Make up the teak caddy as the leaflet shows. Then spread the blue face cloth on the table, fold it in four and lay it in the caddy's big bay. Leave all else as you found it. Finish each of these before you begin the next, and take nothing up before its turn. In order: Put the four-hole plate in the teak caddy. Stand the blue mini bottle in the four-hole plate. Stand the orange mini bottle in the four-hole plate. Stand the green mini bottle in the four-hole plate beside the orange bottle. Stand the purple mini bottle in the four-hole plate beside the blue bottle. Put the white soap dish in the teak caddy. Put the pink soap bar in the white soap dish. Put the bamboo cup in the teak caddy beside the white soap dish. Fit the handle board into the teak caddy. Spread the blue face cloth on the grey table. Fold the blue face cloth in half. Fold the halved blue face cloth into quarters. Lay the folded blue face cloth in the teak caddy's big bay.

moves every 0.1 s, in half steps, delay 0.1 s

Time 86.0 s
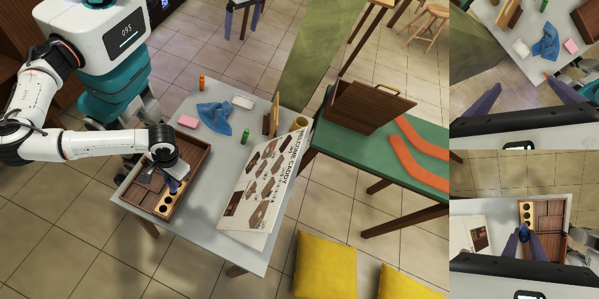C559 R469689324501600501415500553027e392618317 L529652485500600500419500442128e485597545

R466542455499480501500
R481556474499486501500
R492550488499492501500
R499536496500496500500
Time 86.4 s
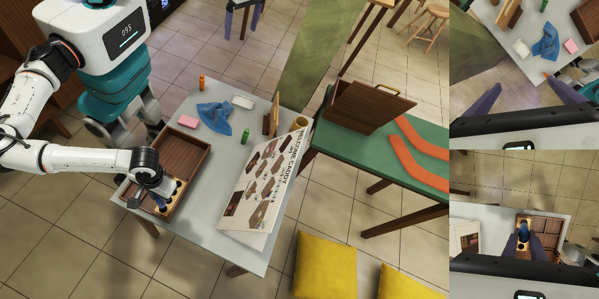C559 R463698315499600500409499542027e388623316 L529652485500600500419500442128e485597545

R500518500
hold
hold
hold
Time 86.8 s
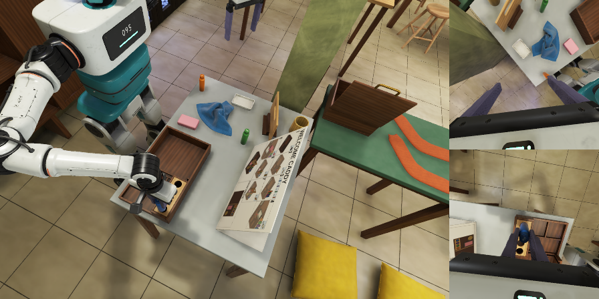C559 R463702315500600500409500540027e388624316 L529652485500600500419500442128e485597545

hold
R503502500
R503506500
R501510501
R501512501
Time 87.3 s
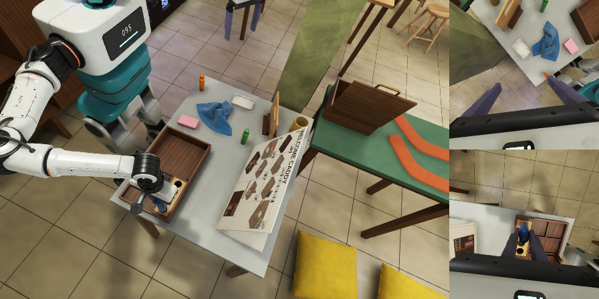C559 R463703315500600500409500540027e389624316 L529652485500600500419500442128e485597545

R501512501
R501510501
R501510501
R500510500
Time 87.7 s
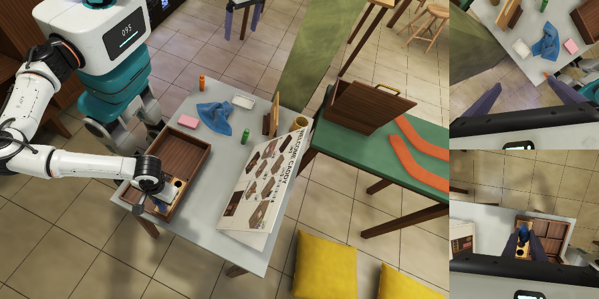C559 R463705315500600500409500540027e390625316 L529652485500600500419500442128e485597545

R500510500
R500510500
R500510500
R500510500
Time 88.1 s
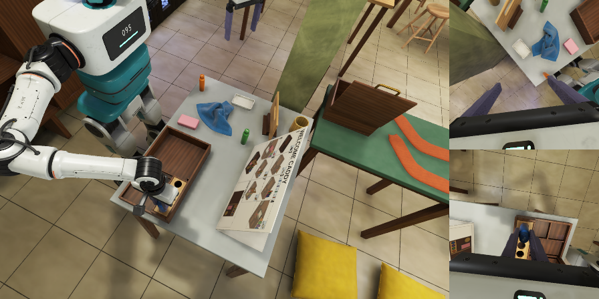C559 R463708315500600500409500541027e390626316 L529652485500600500419500442128e485597545

R500510500
R500510500
R500510500
R500510500
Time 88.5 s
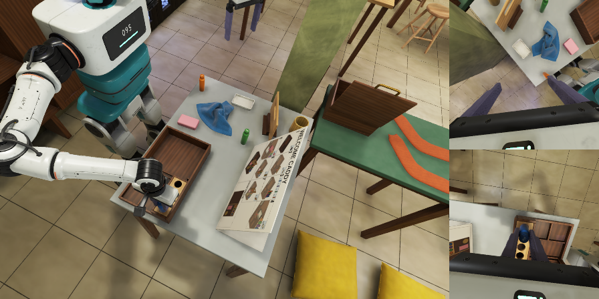C559 R463710315500600500409500540027e390626316 L529652485500600500419500442128e485597545

R500510500
R500510500
R500510500
R500510500
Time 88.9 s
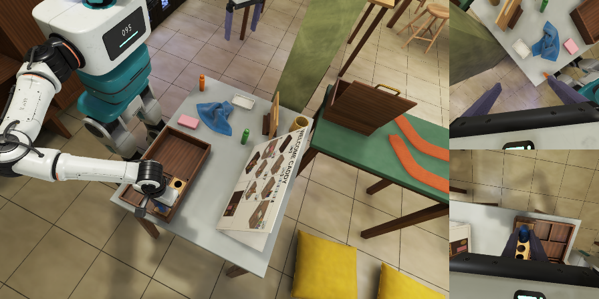C559 R463712315500600500409500540027e391627316 L529652485500600500419500442128e485597545

R500510500
R500512500
R500512500
R500510500
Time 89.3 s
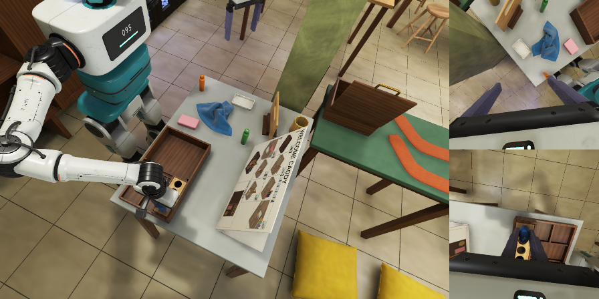C559 R463715315500600500409500540027e391628316 L529652485500600500419500442128e485597545

R500510500
R500510500
R500508500
hold
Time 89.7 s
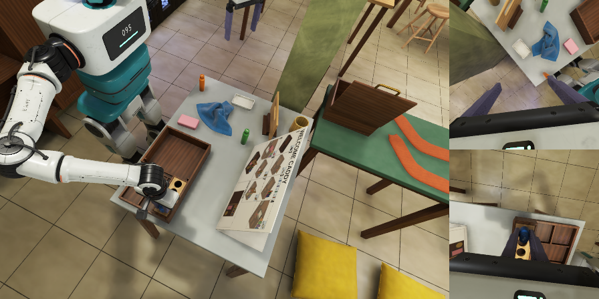C559 R463717315500600500409500540027e391629316 L529652485500600500419500442128e485597545

R500500500
hold
hold
R500500500500500500533
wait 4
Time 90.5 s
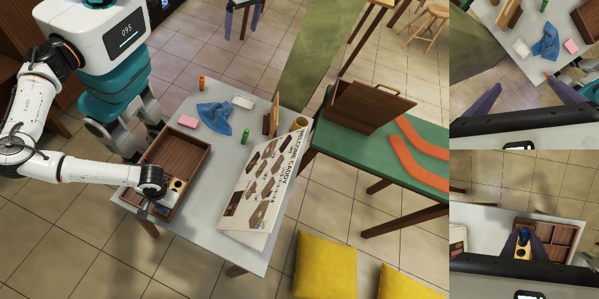C559 R463717315500600500409500540052e391629316 L529652485500600500419500442128e485597545

hold
hold
hold
R500490500
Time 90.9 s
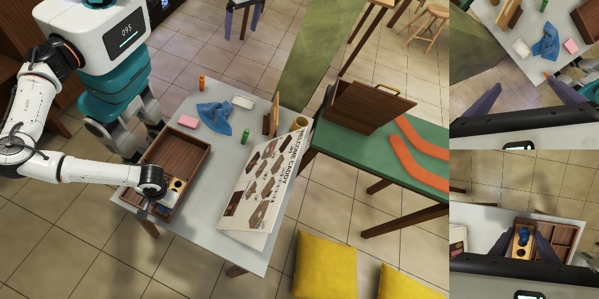C559 R463717315500600500409500540060e391629316 L529652485500600500419500442128e485597545

R500472500e494486500
R501448501499498499500e492478500
R500424503497494500500e490470501
R501418513497488503500
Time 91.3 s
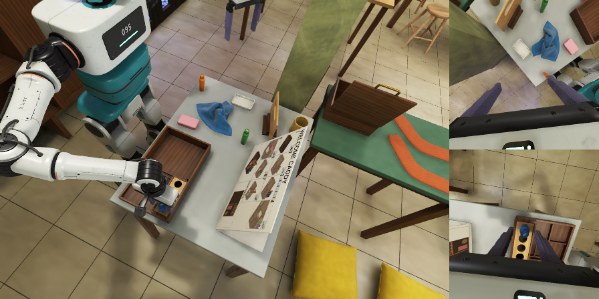C559 R463706315500600499408501538060e389624316 L529652485500600500419500442128e485597545

R505426531497480503500
R509446557494472503500
R513468584491466503500
R516484602490458501500
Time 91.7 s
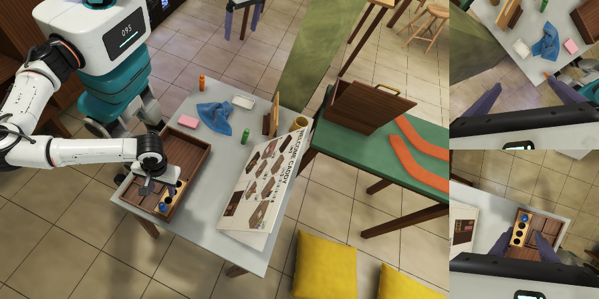C559 R465694328499600494402500519060e392620317 L529652485500600500419500442128e485597545

R519492611489452502500
R519496614487448501500e560478518
R520496615489444500500e567476525
R520496615489440497500e570478531
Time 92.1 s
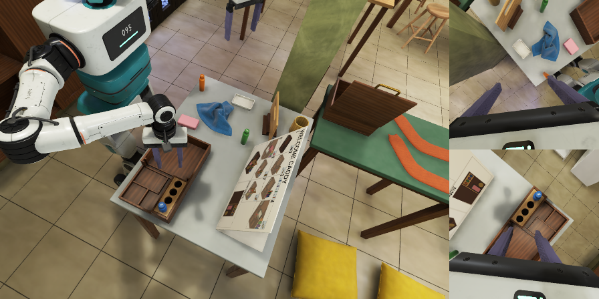C559 R469692353503599485402500479060e406615321 L529652485500600500419500442128e485597545

R521496617487436495500e572478537
R523494615488434492500
R524494617489434491500
R524496620489434488500
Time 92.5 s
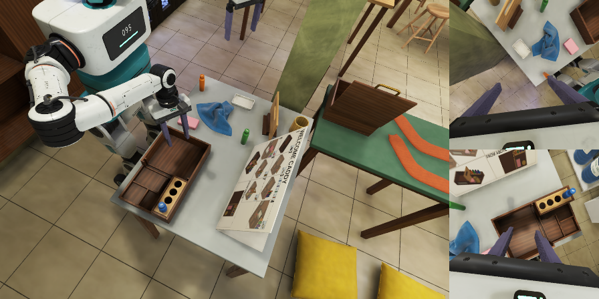C559 R474691379517596479424500435060e422611331 L529652485500600500419500442128e485597545

R524496620491432487500
R525494621493430487500
R524494623495430486500e552488558
R524494625496432484500
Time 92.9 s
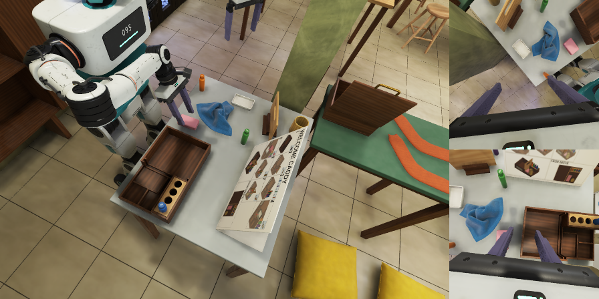C559 R480690406537592487468500405060e436608344 L529652485500600500419500442128e485597545

R524494625498434483500
R522494627501434483500
R521494628503436486500
R520494627506438486500
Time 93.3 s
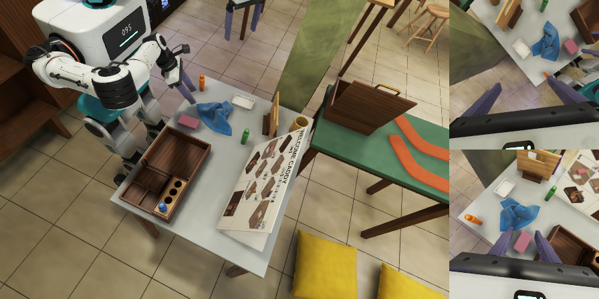C559 R484689434549587508518499402060e445609357 L529652485500600500419500442128e485597545

R520494627506440486500
R518494625508444488500
R517492627509450489500e524514552
R516498617507456490500
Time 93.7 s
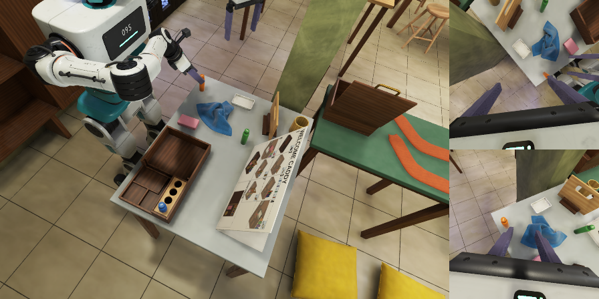C559 R488688459548582531554500416060e450612364 L529652485500600500419500442128e485597545

R515512601507462493500
R511530577509470495500
R508548550506478495500
R505552526504484496500
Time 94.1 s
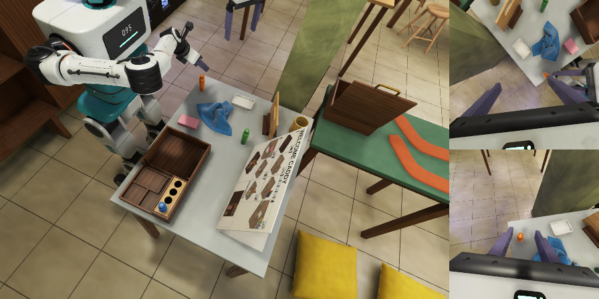C559 R490692480542578547575500434060e454617376 L529652485500600500419500442128e485597545

R503544509504490499500
R503528500
R501512499500500500500
hold
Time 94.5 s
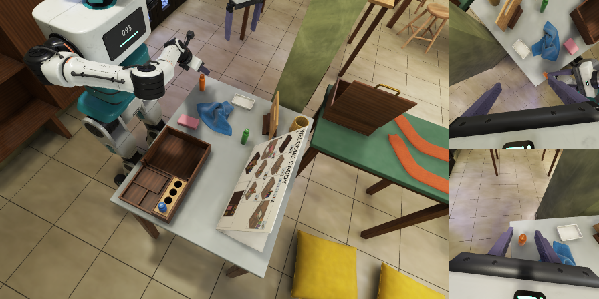C559 R490700482539577551579500439060e456625377 L529652485500600500419500442128e485597545

hold
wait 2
R501516499
R501534499
R500546500
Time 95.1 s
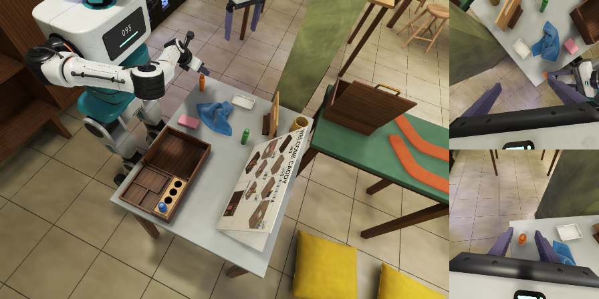C559 R490703482539577551579500439060e456627377 L529652485500600500419500442128e485597545

R500550500
R500546500
R500538497
R499526499
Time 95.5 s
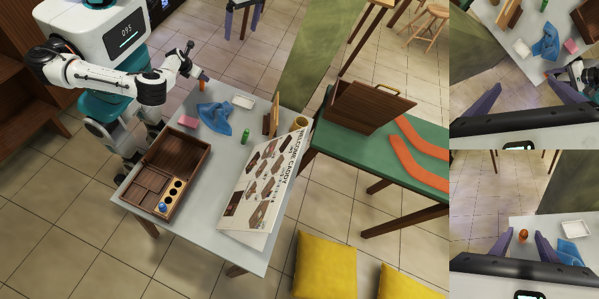C559 R490713482539577551579500439060e456634378 L529652485500600500419500442128e485597545

R500518500
R500510500
hold
hold
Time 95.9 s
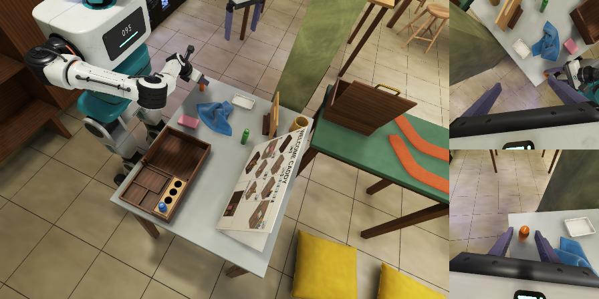C559 R490716482539577551579500439060e456636378 L529652485500600500419500442128e485597545

R500500500500500500463
hold
hold
hold
hold
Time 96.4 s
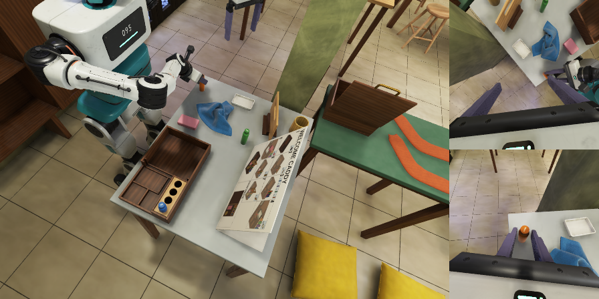C559 R490717482539577551579500439028e456636378 L529652485500600500419500442128e485597545

hold
R500500500500500500495
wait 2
R501480499500504500500
R502458496500508500500
R502434485500520500500
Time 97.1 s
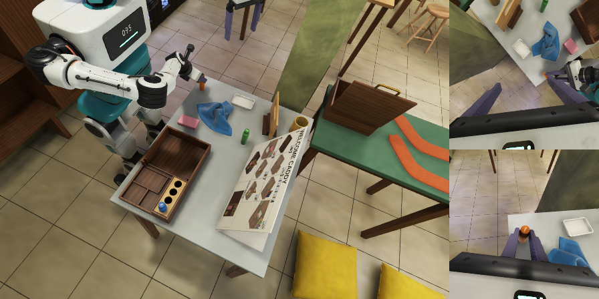C559 R490712481541577549577500436027e456634378 L529652485500600500419500442128e485597545

R501418469500530500500
R499422443500538500500
R500436418500546500500
R499458397500552500500
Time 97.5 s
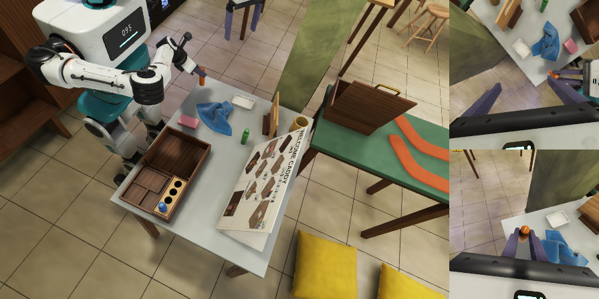C559 R490697472551577539560500420027e455627374 L529652485500600500419500442128e485597545

R497478385500558500500
R496490381500564500500
R494492377500566500500
R493494375497570500500
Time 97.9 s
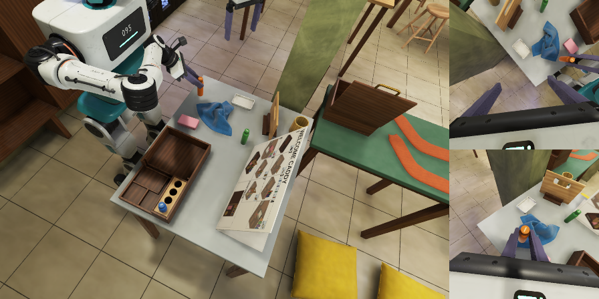C559 R489692443564576509513501401027e452623364 L529652485500600500419500442128e485597545

R492494374497572500500
R490494375499574501500
R487496375499574501500e492490486
R483496376499574501500e489454494
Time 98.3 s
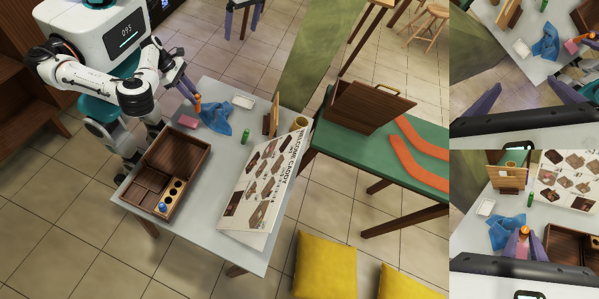C559 R487690416559577474459500409027e450622360 L529652485500600500419500442128e485597545

R482494378499574501500e482424492
R482492380500574500500e478426494
R480492382500574500500e477454481
R479492383500572500500e474466475
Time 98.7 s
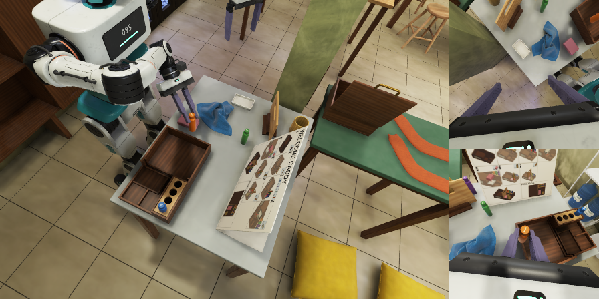C559 R483689389535577447416500445027e445608357 L529652486500600500419500442128e485597545

R479492383499568501500e471478466
R480492387499566501500e472496458
R478492389500562500500
R480492390499558499500
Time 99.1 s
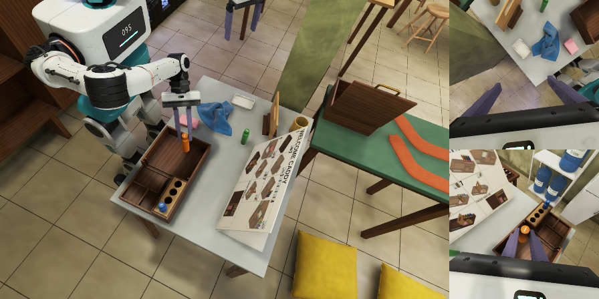C559 R478687364504577436400500493027e438606348 L529652485500600500419500442128e485597545

R481494395499552499500
R484508406499544501500
R487524422499536501500
R491542446499528499500
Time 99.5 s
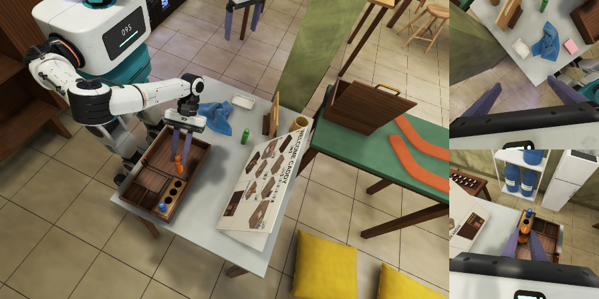C559 R474689343481577439404499529027e433610340 L529652485500600500419500442128e485597545

R494554470499522499500
R498548489499514499500
R500534497499506499500
R500518500
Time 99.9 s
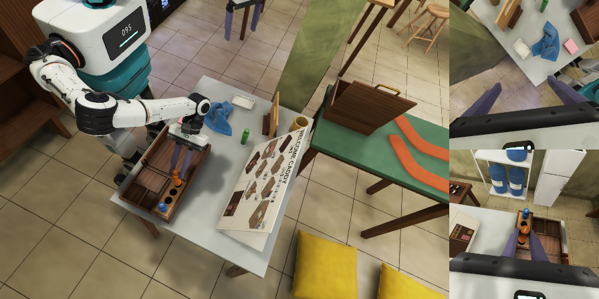C559 R474699339474576441408500540027e435617340 L529652485500600500419500442128e485597545

R500506503
hold
hold
hold
R500500500
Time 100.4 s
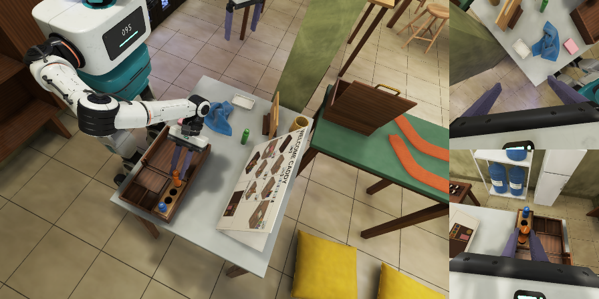C559 R474700339475576441408501540027e435617340 L529652485500600500419500442128e485597545

R500504500501500501500
R500508503
R500510506
R500510503
R500510500
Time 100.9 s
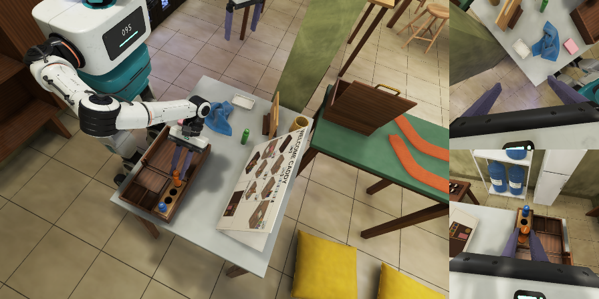C559 R474701340474577441408500540027e435618340 L529652485500600500419500442128e485597545

R500510500
R500510500
R500510500
R500510500
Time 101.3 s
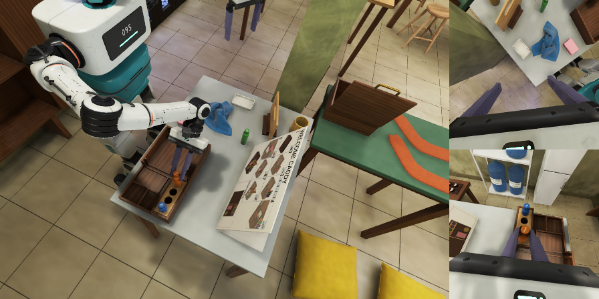C559 R474704340474577441408500540027e436620340 L529652485500600500419500442128e485597545

R500512500
R500512500
R500510500
R501508501
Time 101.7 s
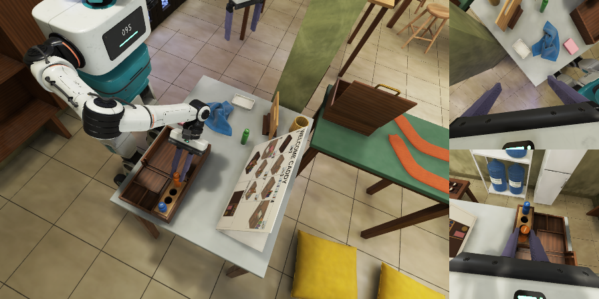C559 R473706339474577441408500540027e436621340 L529652485500600500419500442128e485597545

R501510501
R500510500
R499510501
R500510500
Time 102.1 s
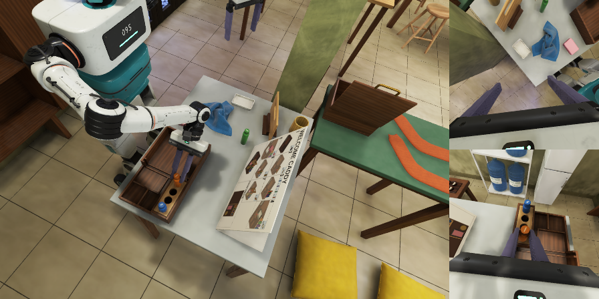C559 R474708340474577441408500540027e437622341 L529652485500600500419500442128e485597545

R500510500
R500510500
R500510500
R500510500
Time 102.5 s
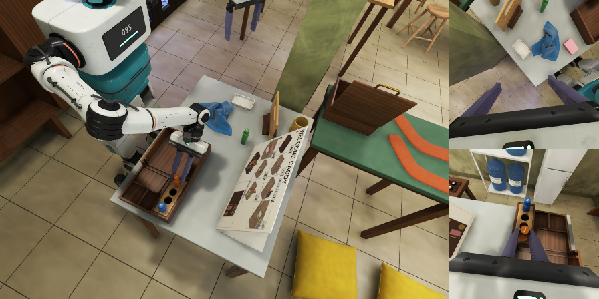C559 R473711340474577441408500540027e437624341 L529652485500600500419500442128e485597545

R500510500
R500510500
R500510500
R500510500
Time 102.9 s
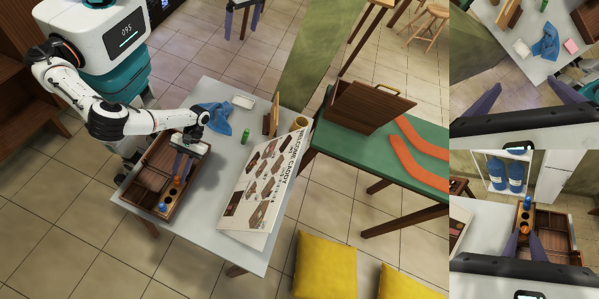C559 R474713340474577441408500540027e437625341 L529652485500600500419500442128e485597545

R500510500
hold
hold
hold
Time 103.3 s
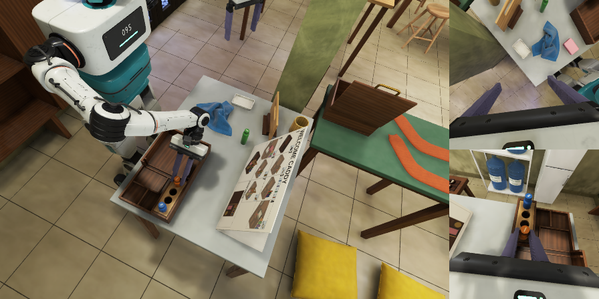C559 R474715340474577441408500540027e438626341 L529652485500600500419500442128e485597545

R500500500500500500515
hold
hold
hold
R500492500
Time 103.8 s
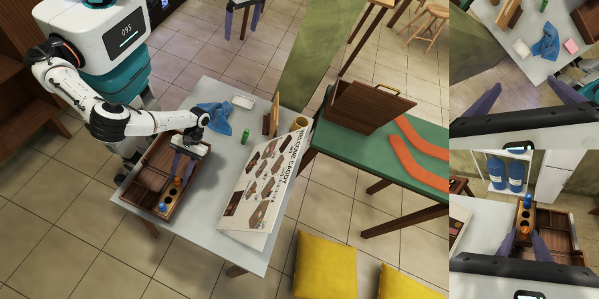C559 R474715340474577441408500540042e438626341 L529652485500600500419500442128e485597545

R500476500
R500460500501500499500
R501446501504500499500
R501450504516500493500e471462478
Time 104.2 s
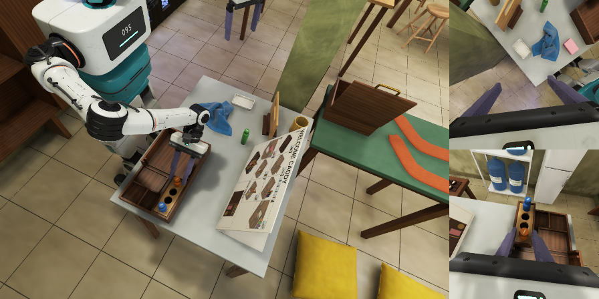C559 R474710340475577442408500540042e437623340 L529652485500600500419500442128e485597545

R503470509533500486500e444468454
R505484512547500480500
R507488513553502478500
R507488513550502478500
